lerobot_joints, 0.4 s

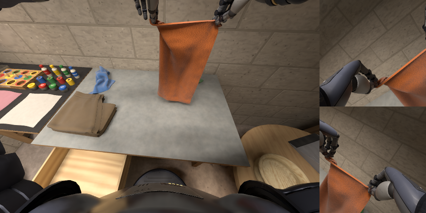R joints 158 55 -131 117 76 -38 65, 555 -189 1264, 50 24 -83, 83 15 54, 0, tips 15 41 124, 23 52 126, 4 48 125, -12 47 122, -28 50 110. L joints 126 26 -91 105 60 -78 78, 573 20 1265, 50 -5 -87, -86 8 -50, 0, tips 15 -40 125, 22 -51 126, 7 -54 127, -12 -47 122, -28 -49 109. Torso joints 661. Base. Head 0 53. Camera 125 0 1365, 61 0 -80, 0 -100 0
{"right_j1.pos": 157.6, "right_j2.pos": 55.1, "right_j3.pos": -131.5, "right_j4.pos": 116.5, "right_j5.pos": 76.1, "right_j6.pos": -38.0, "right_j7.pos": 64.6, "right_grip.pos": 0, "right_thumb_x.pos": 15.1, "right_thumb_y.pos": 41.3, "right_thumb_z.pos": 124.2, "right_index_x.pos": 22.6, "right_index_y.pos": 52.0, "right_index_z.pos": 126.0, "right_middle_x.pos": 4.3, "right_middle_y.pos": 47.7, "right_middle_z.pos": 125.5, "right_ring_x.pos": -12.4, "right_ring_y.pos": 47.3, "right_ring_z.pos": 122.0, "right_little_x.pos": -28.0, "right_little_y.pos": 49.5, "right_little_z.pos": 109.5, "left_j1.pos": 125.6, "left_j2.pos": 26.3, "left_j3.pos": -91.0, "left_j4.pos": 104.8, "left_j5.pos": 59.9, "left_j6.pos": -78.3, "left_j7.pos": 78.4, "left_grip.pos": 0, "left_thumb_x.pos": 14.9, "left_thumb_y.pos": -40.3, "left_thumb_z.pos": 124.6, "left_index_x.pos": 21.6, "left_index_y.pos": -50.9, "left_index_z.pos": 125.8, "left_middle_x.pos": 6.7, "left_middle_y.pos": -53.6, "left_middle_z.pos": 127.1, "left_ring_x.pos": -12.4, "left_ring_y.pos": -47.3, "left_ring_z.pos": 121.8, "left_little_x.pos": -28.0, "left_little_y.pos": -49.3, "left_little_z.pos": 109.3, "t1.pos": 661.2, "forward.pos": 0.0, "left.pos": 0.0, "turn_left.pos": 0.0, "pan.pos": 0.0, "tilt.pos": 52.7}

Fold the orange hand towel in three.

{"right_j1.pos": 157.6, "right_j2.pos": 55.3, "right_j3.pos": -131.5, "right_j4.pos": 116.4, "right_j5.pos": 76.5, "right_j6.pos": -37.9, "right_j7.pos": 64.1, "right_grip.pos": 0, "right_thumb_x.pos": 19.9, "right_thumb_y.pos": 74.4, "right_thumb_z.pos": 106.6, "right_index_x.pos": 18.8, "right_index_y.pos": 31.8, "right_index_z.pos": 116.1, "right_middle_x.pos": 4.9, "right_middle_y.pos": 36.7, "right_middle_z.pos": 119.9, "right_ring_x.pos": -12.4, "right_ring_y.pos": 47.2, "right_ring_z.pos": 122.1, "right_little_x.pos": -28.0, "right_little_y.pos": 49.5, "right_little_z.pos": 109.5, "left_j1.pos": 125.6, "left_j2.pos": 26.5, "left_j3.pos": -91.1, "left_j4.pos": 104.9, "left_j5.pos": 59.9, "left_j6.pos": -78.4, "left_j7.pos": 78.1, "left_grip.pos": 0, "left_thumb_x.pos": 19.2, "left_thumb_y.pos": -75.0, "left_thumb_z.pos": 106.8, "left_index_x.pos": 18.2, "left_index_y.pos": -29.5, "left_index_z.pos": 115.6, "left_middle_x.pos": 4.9, "left_middle_y.pos": -40.7, "left_middle_z.pos": 120.6, "left_ring_x.pos": -12.4, "left_ring_y.pos": -47.9, "left_ring_z.pos": 121.7, "left_little_x.pos": -27.9, "left_little_y.pos": -49.2, "left_little_z.pos": 109.3, "t1.pos": 661.2, "forward.pos": 0.0, "left.pos": 0.0, "turn_left.pos": 0.0, "pan.pos": -0.1, "tilt.pos": 52.7}
